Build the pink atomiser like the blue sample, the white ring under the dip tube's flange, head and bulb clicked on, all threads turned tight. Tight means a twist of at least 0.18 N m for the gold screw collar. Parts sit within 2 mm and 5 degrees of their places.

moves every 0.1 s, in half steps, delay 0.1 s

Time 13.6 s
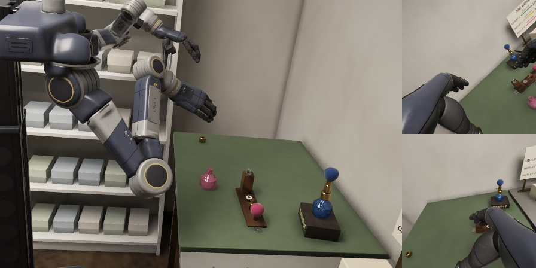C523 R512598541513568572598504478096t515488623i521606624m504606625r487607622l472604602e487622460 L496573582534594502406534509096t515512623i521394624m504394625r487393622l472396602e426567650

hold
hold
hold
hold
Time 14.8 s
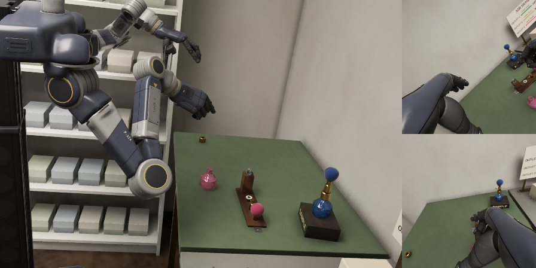C523 R512598541513569572597504478072t515488623i516605624m506545581r490540577l479539580e487622460 L496573583534594502406534509096t515512623i521394624m504394625r487393622l472396602e426567650

Rm501499493l500500480
Rr501500498
Rl501500498
Li501500500r500508501l500501501
Rr500500498 Li502500500m501500500r500538496l502520507
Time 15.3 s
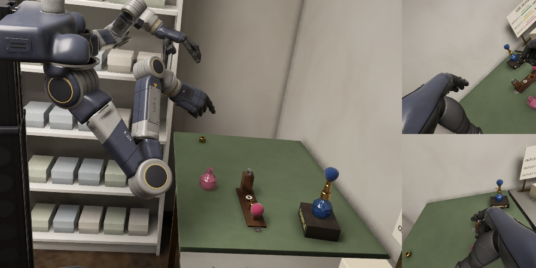C523 R512598541513569572598504478072t515488623i515605624m506544574r490540568l479539560e487622460 L496573583534594502406534509096t515512623i521394624m504394625r487393622l472396602e426567650

Lm502500500r502563471l505552499
Li502500500r502555450l507563472
Lr502529450l505543453
Lr501507474l502516460
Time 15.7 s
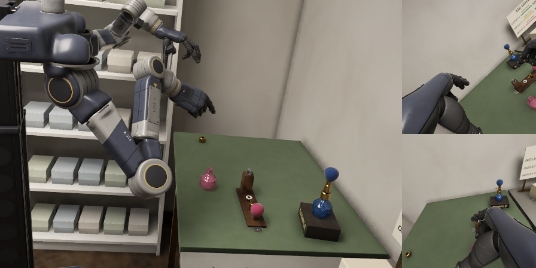C523 R512598541513569572598504478072t515488623i515605624m506544574r490540567l479539560e487622460 L496573583534594502406534509096t515512623i523395624m506394625r489458585l478456591e426567650

Lr501501494l500501483
Lr501500498l501500497
R511508495497498499500t500508501i500487501 L503514496496500500500t500495501i500508501m500505500r500499496l501499497
R533524486494494496500t500512501i500483499 L513542494489498501500
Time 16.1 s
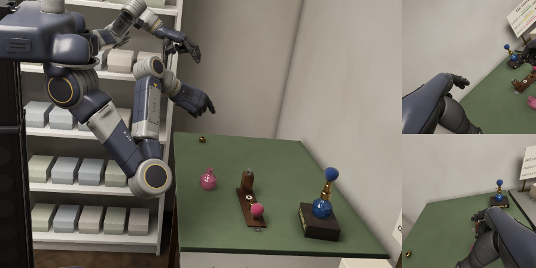C523 R512599541513569572598504479072t515488623i515605624m506544574r490540567l479539560e486622460 L496574582534594501406534509096t515512623i524395624m506394625r490460569l479462563e426569650

R555540481488488494500t500512501i500485496 L523568493480494500500m500505500
R570552476481482493500t500511498i500487486 L531586490471494500500t500495500m500505500l500500499e487588495
R578556472479478492500t500511492i501488484 L531592490468492502500t500491502i500503501r500500499l500500499
R578556472479474492500t500514484i501489488e482496462 L528590489466492503500t500497500i499500500r501500500
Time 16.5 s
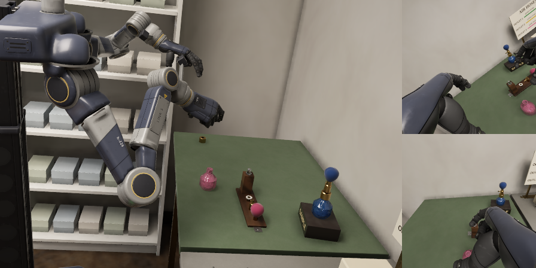C523 R525609537508576564599499489045t515503624i515582616m506544574r490540567l479539560e479626451 L502590580533593486406533499089t515505624i524403625m506401625r490460566l479461560e423587649

R577556475479472492500t500510485i501490495e495486467 L526586490464492504500i500499500r500500501
R575556476479472492500t501511489i500497499 L526582490464492504500i500499499r500500501
R571556477480472494500t501507497 L526580490464492504500
R571556477479470497500t500506498i501494498m500500499r500501498l500500499 L526580490465492505500e466580461
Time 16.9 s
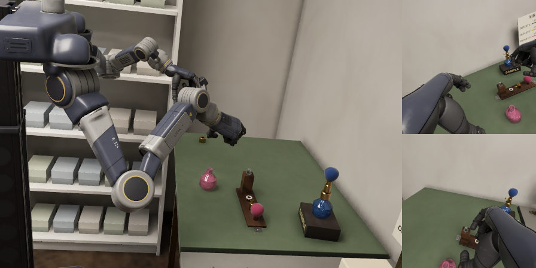C523 R542622531500585552599494511025t516518607i517572608m506544574r490540567l479539560e479622446 L509609577531588463405528485086t515503624i524403625m506402625r490460567l479461559e416609642

R571558477479470497500t500501499i500497500m500499500r500500499l500501500 L526580490465492505500e469566462
R572560479481470498500t500502499l500500501 L526580490466494507500e473560457
R573566481484470499500t501502500m500500501l500500501 L527584487466494507500e480556457
R571570482484472499500t500501500i500498500 L528588485464494508500
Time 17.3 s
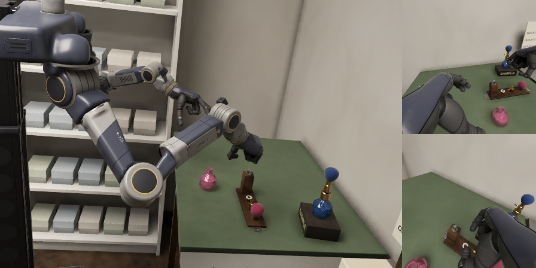C523 R556634526491592539595496531020t516521606i517569607m506543574r490540566l479539560e484617445 L514624574530578445405519475086t515504624i524403625m506402625r490460567l479461559e411619635

R557568489487478500500t501508497i502490496m500500498r500501498l500500498 L529592482465494510500
R532558498493486499500t500501500i500501500m499500500r499500500l500500499 L531594477468496508500
R512542503495492498500 L528582471474496506500e515522471
R503518501i499506502m500500501r500500501l500500501 L521560466484498503500
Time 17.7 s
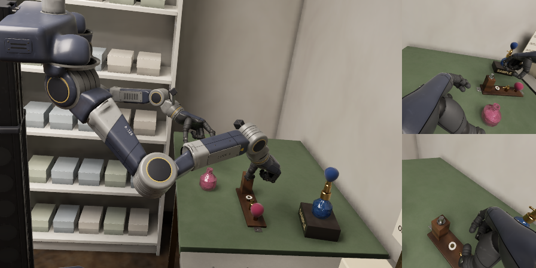C523 R569650523485595528588500548013t517526605i518566606m506543573r490540565l479539559e490613452 L522647569527561426405503468086t515504624i524403625m506402625r490460567l479461559e411630625

R498502501 L511536473492498502500
L503514488
L499502498
hold
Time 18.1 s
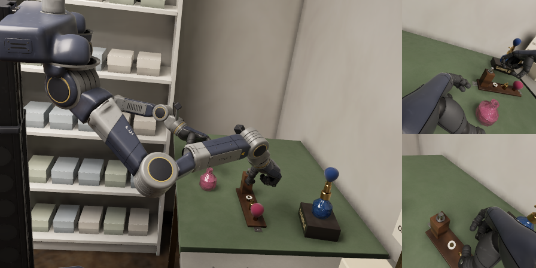C523 R569651524485595527588500548018t517524607i517570607m506544574r490540566l478539560e490614452 L525653564527557423406500467086t515504624i524403625m506402625r490460567l479461559e412631622

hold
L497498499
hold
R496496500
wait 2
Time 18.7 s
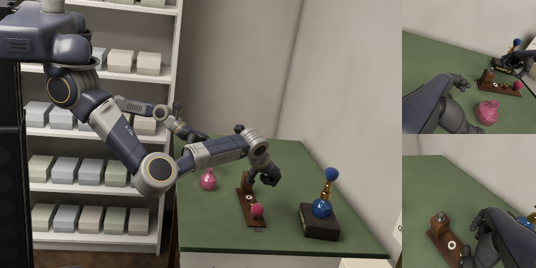C523 R569651524485595527588500548018t517524607i517570607m506544574r490540566l478539560e490614452 L525653564527557423406500467086t515504624i524403625m506402625r490460567l479461559e412632622

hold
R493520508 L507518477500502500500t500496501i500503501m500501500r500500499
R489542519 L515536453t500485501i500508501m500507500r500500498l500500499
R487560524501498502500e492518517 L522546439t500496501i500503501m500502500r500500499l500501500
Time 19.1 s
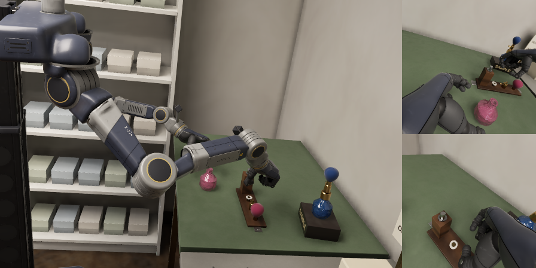C523 R567656526485595527588500548018t517524607i517570607m506543574r490540566l478539560e489616453 L526657559526557422405500468079t515499625i524406626m506404625r490460566l479461559e415633619

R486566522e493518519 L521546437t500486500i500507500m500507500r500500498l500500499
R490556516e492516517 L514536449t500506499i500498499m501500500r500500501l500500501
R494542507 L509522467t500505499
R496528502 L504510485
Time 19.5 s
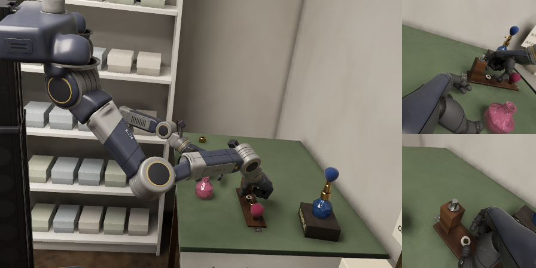C523 R566667529484595527587500549018t517524607i517570607m506543574r490540566l478539560e488618456 L530665549526557422405500468070t515494625i524410625m506408625r490460565l478461559e419636613

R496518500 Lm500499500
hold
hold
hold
